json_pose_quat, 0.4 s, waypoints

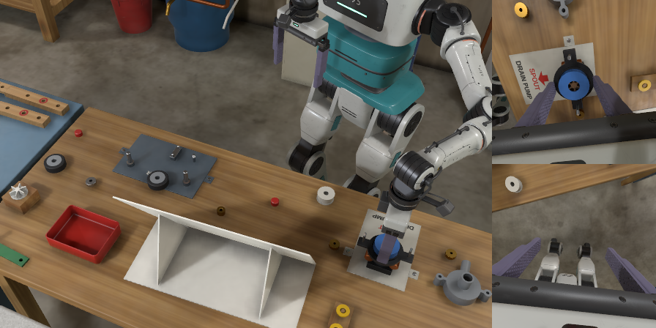R 373 7 1093, 0 0 -100, 0 -100 0, 128. L 550 453 935, 0 0 -100, 93 37 0, 74. Base. Camera 1294 717 2002, -48 -47 -74, -70 71 1
{"right": {"position": [0.373, 0.007, 1.093], "rotation": [0.000, -1.000, 0.001, -0.001], "gripper": 0.128}, "left": {"position": [0.550, 0.453, 0.935], "rotation": [0.001, 0.561, 0.828, -0.001], "gripper": 0.074}, "base": [0.000, 0.000, 0.000]}

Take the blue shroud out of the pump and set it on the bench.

{"left": {"rotation": [0.000, 0.558, 0.830, 0.001], "gripper": 0.047}}
